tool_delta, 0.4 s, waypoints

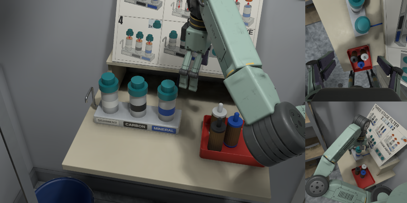R 123 550 759, 0 100 0, 43 0 90, 110. Base. Camera 791, 1 65 76, 100 -1 0

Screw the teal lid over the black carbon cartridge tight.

done
